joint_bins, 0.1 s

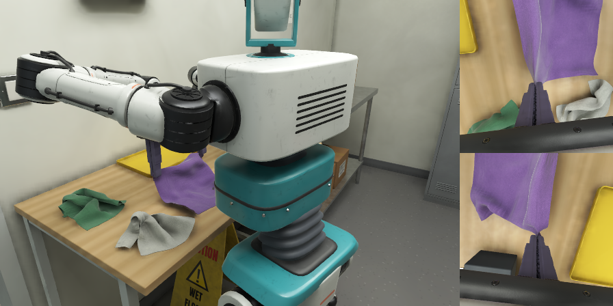R joints 91 30 -94 96 90 -86 -36, 466 -112 99, 0 0 -100, 98 21 0, 2. L joints 102 30 -108 106 98 -76 -4, 420 103 100, -1 0 -100, -98 -21 1, 2. Torso joints 400. Base. Camera -396 549 536, 68 -63 -38, -68 -73 -1

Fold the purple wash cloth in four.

126 124 127 118 127 130 122 0 127 126 124 120 128 132 122 0 127 128 128 128
